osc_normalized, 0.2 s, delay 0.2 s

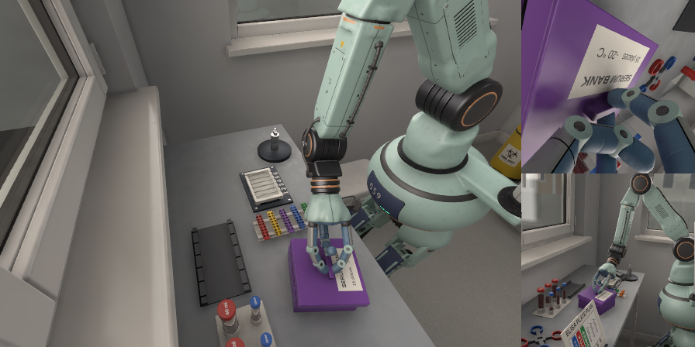R 353 176 90, 20 69 -70, 22 66 72, 17, tips 0 29 102, 11 2 147, -10 3 147. Base. Camera 565 369 595, -23 -68 -69, -95 32 -1

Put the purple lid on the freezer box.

[0.022, -0.035, -0.009, 0.011, 0.011, -0.001, 0.97, 0.000, 0.000, 0.000, 0.000, 0.000, 0.000, 0.000, 0.000, 0.000, 0.000, 0.000, 0.000]
